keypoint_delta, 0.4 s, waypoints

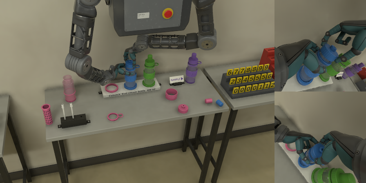R -27 1012 1572, 2 100 1, -58 0 82, 53, tips 15 14 124, 24 82 125, 7 82 125, -10 44 55. L -29 1068 1572, 92 31 24, 25 0 -97, 60, tips 15 -10 124, 23 -85 125, 7 -85 125, -10 -43 56. Base. Camera 1213, 1 62 79, 100 -1 0

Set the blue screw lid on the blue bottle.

R498501500457501500547500495t501517498i499492499m500490498r500500500 L499500500497499514504499487t503458489i498521497m500522495r500501500 B500500500
